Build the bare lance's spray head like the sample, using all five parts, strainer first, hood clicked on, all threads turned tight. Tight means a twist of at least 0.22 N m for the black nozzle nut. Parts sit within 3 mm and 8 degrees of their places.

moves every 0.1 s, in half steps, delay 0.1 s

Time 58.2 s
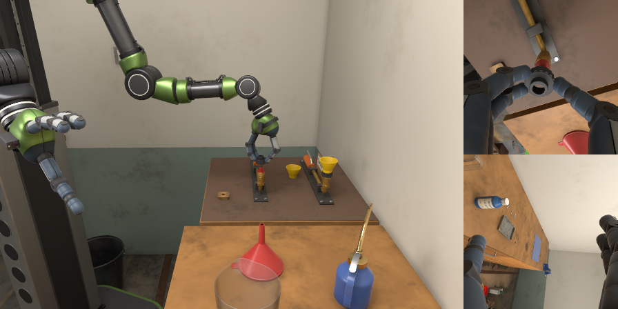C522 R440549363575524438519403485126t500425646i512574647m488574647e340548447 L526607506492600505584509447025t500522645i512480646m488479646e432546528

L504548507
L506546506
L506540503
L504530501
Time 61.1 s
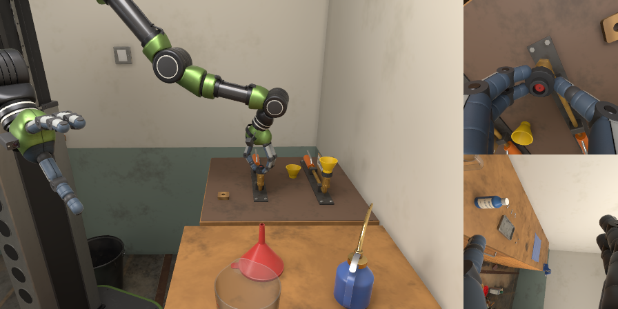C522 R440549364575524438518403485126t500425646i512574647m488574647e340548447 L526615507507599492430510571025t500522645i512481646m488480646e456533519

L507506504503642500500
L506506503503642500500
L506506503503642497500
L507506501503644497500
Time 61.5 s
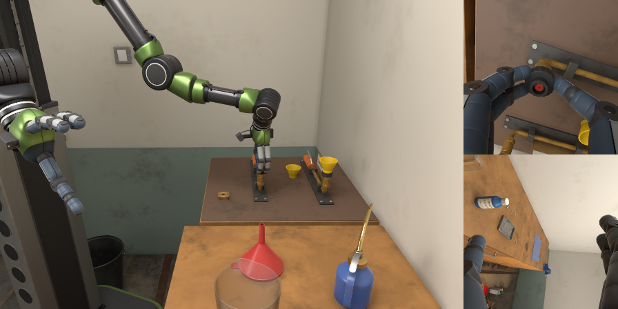C522 R440549364575524438519403485126t500425646i512574647m488574647e340548447 L526615507498600490514510599025t500522645i512481646m488480646e446539520

L507506501500644497500
L506506500501644499500
L506506500500642497500
L506506500500640497500
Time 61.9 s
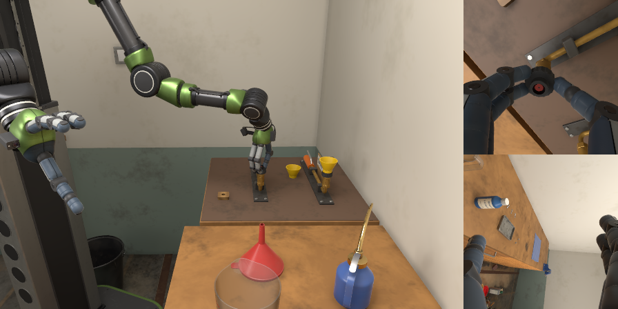C522 R440549364575524438519403485126t500425646i512574647m488574647e340548447 L526616507492600494576510564025t500522645i512481646m488480646e436544524

L506506500500632497500
L506506500500596497500
L506506500500554497500
hold
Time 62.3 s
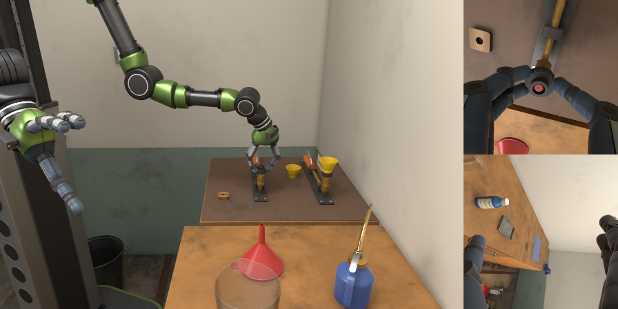C522 R440549363575524438518403485126t500425646i512574647m488574647e340548447 L527616507491600501600509500025t500522645i512481646m488480647e433546526

hold
hold
hold
L503506500499504501500t500494498i500505498m500506498
Lt500499500i500501500m500501500
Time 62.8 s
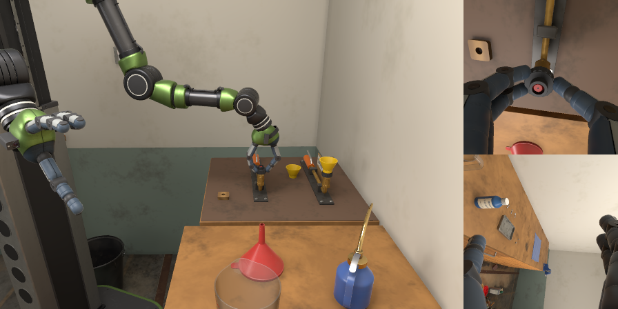C522 R440549363575524438519403485126t500425646i512574647m488574647e340548447 L527616507492600501600508497025t500522645i512480646m488479647e432546526

L501506501500506500500t500501500i500499500m500499500
L501506501500506500500t500503500i500498500m500498500
L501506501500502500500t500504500i500497500m500497500
L503504500500488500500t500505500i500494500m500495500
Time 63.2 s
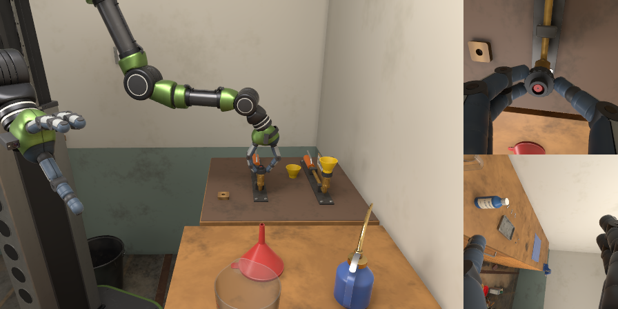C522 R440549363575524438519403485126t500425646i512574647m488574647e340548447 L527616507492600501599508494029t500524645i512478647m488477647e432546527

L501504501499450501500
L503504503499410501500
L501504504500378500500
L504504504501364499500
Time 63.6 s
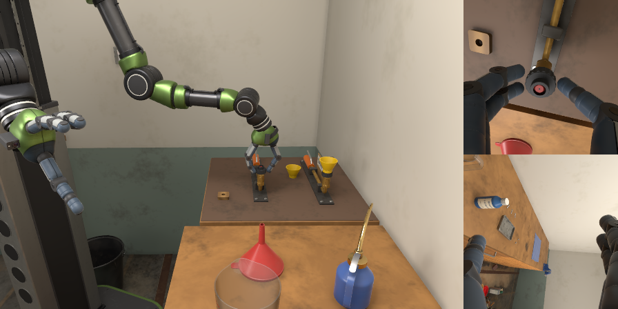C522 R440549364575524438519403485126t500425646i512574647m488574647e340548447 L526616507491600496593510534039t500528645i512473647m488473647e434545525

L504502504501360499500
L504502504501358499500
L503502503501358501500
L501502501501358501500
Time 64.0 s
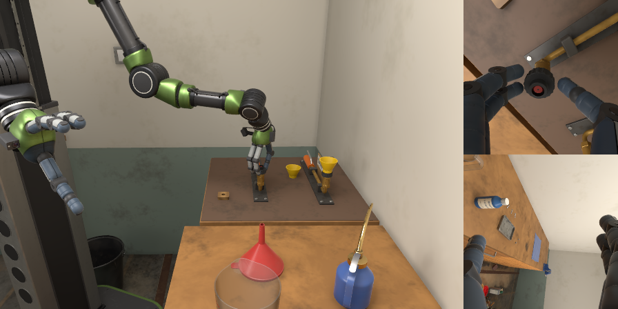C522 R440549363575524438519403485126t500425646i512574647m488574647e340548447 L526616507497600491548509587039t500529645i512473647m488472647e442542521

L500504503500358503500
L499504501500358503500
L500504500500358503500
L501502499500358503500
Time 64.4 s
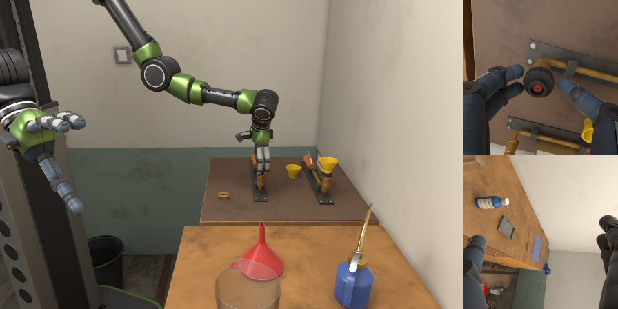C522 R440549363575524438519403485126t500425646i512574647m488574647e340548447 L526616507505600491459510591039t500529645i512473647m488472647e452536519

L501502499500360503500
L500502500500360503500
L501504499499360501500
L501504499499358501500
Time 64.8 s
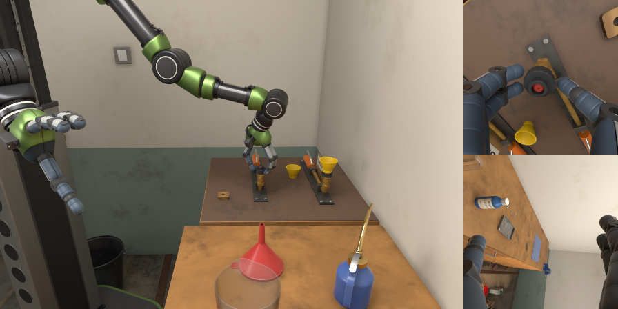C522 R440549363575524438519403485126t500425646i512574647m488574647e340548447 L526616507509600498406510532039t500529645i512473647m488472647e459531521

L504504499499358501500
L504504499499358501500
L506504497497358500500
L506504497497358500500
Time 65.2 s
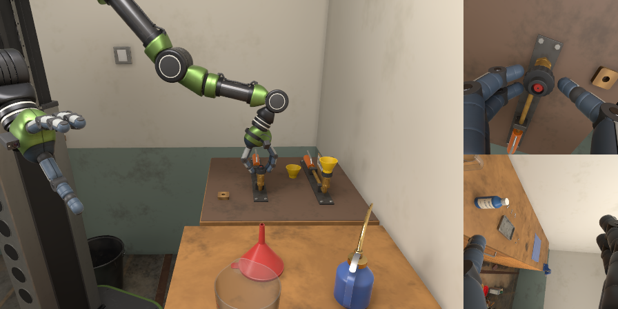C522 R440549364575524438519403485126t500425646i512574647m488574647e340548447 L526616507509600505408510461039t500529645i512473647m488472647e457533525

L504504499497358500500
L506504500497358500500
L506504500497358500500
L506504500499358499500
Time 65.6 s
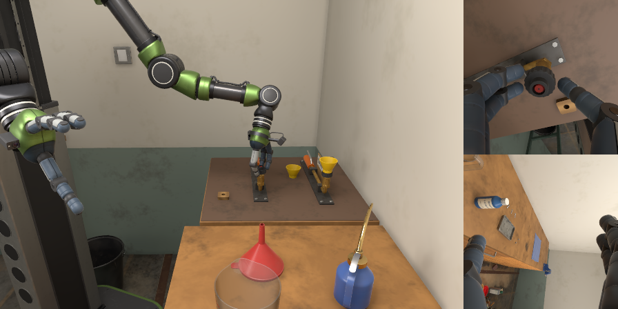C522 R440549364575524438519403485126t500425646i512574647m488574647e340548447 L526616506503600509467510406039t500529645i512473647m488472647e448539528

L507504501499358499500
L507504501499358499500
L507504501499360499500
L506504503500364497500
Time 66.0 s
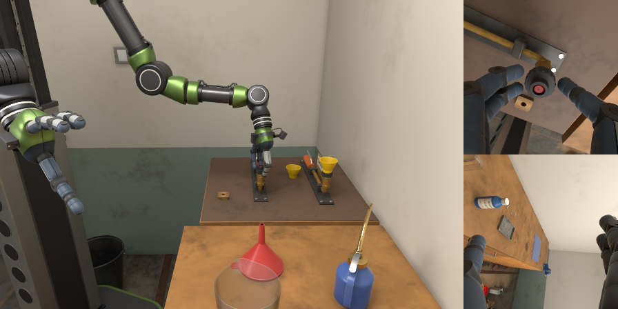C522 R440549363575524438519403485126t500425646i512574647m488574647e340548447 L527616507495600508547510412039t500529645i512473647m488472647e438544529

L507504501500400497500
hold
hold
L503504500501496499500
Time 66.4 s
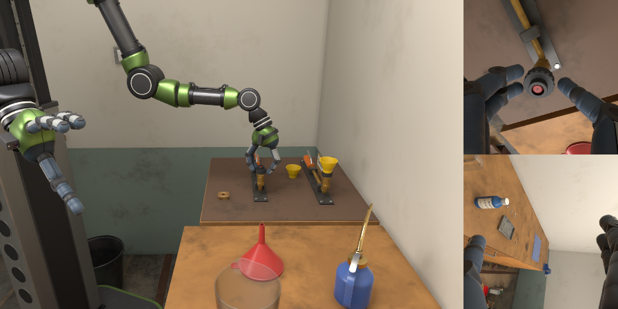C522 R440549363575524438519403485126t500425646i512574647m488574647e340548447 L527616507492600504585509448039t500529645i512473647m488472647e434546528

hold
hold
hold
Lt500496501i500505500m500506500
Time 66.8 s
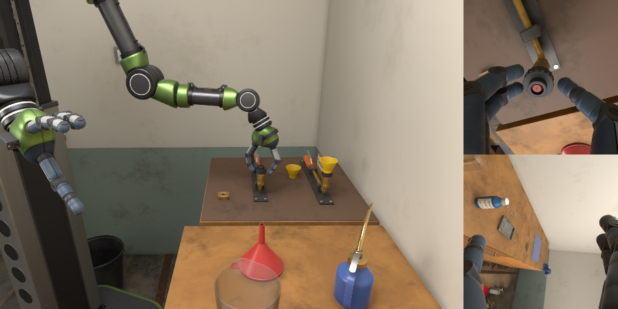C522 R440549363575524438519403485126t500425646i512574647m488574647e340548447 L527616506493600505585508449039t500528645i512473647m488473647e433546528

hold
Lt500496500i500505500
Lt500494500i500505500m500506500
Lt500494500i500502500m500501500
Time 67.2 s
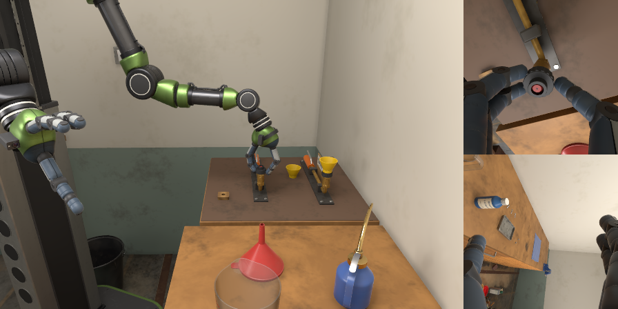C522 R440549364575524438519403485126t500425646i512574647m488574647e340548447 L527616506493600505585508449029t500524646i512477647m488478647e433546528

Lt500495500i500500499
L504504501t500496498i500504498m500505498
Lt500492496i500509497m500510497
Lt500488495i500513497m500513496
hold
L504502501500520500500i500510497
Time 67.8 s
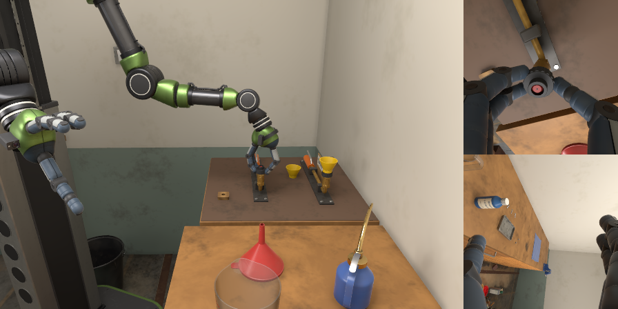C522 R440549363575524438519403485126t500425646i512574647m488574647e340548447 L527616506493600505585508448025t500521645i512479646m488479647e433546528

L501502501500564500500
L500504500500604500500i500510497
L500504500500630500500
L500504500499640501500
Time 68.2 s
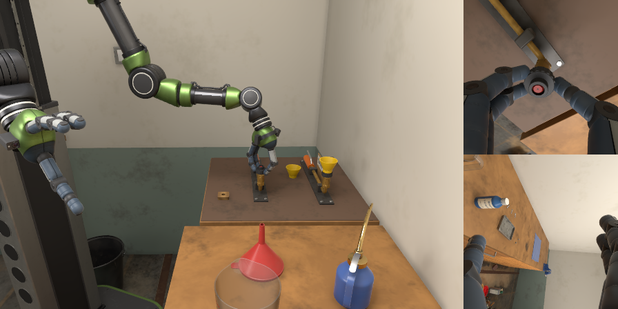C522 R440549363575524438519403485126t500425646i512574647m488574647e340548447 L526616506496600508553509415025t500522645i512479646m488480647e437544529

L500502500499644501500
L500502500499644501500
L500502500499644501500
L500502503499642501500
